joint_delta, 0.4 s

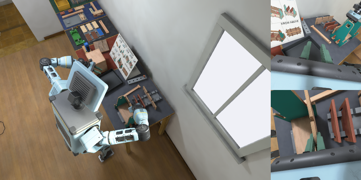R joints 115 36 -127 105 -75 29 -25, 461 -96 117, 8 50 -86, 99 -16 0, 8. L joints 60 97 -67 117 -26 27 -81, 421 366 237, 56 -68 -47, -77 -64 0, 30. Torso joints 487. Base. Camera 32 -696 1791, 30 38 -87, 78 -62 0

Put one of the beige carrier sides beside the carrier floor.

R488496497493492492500492 L500500500500501500499500 B500500500
